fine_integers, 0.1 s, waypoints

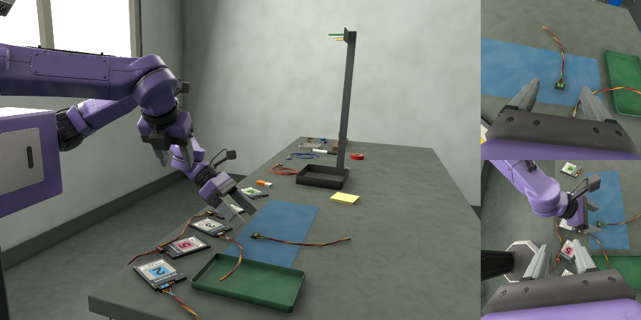R 556 48 217, -6 58 -81, 99 11 0, 47. L 678 176 55, 77 -5 -63, -7 -100 0, 80. Camera 915 -652 409, -28 93 -24, 95 30 3
55562,4844,21701,-17505,-19461,-5672,4687,67824,17621,5472,28141,-939,13344,7985

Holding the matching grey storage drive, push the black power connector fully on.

55485,4909,21737,-17506,-19461,-5671,4687,67892,17538,5413,27945,-1149,13575,7985
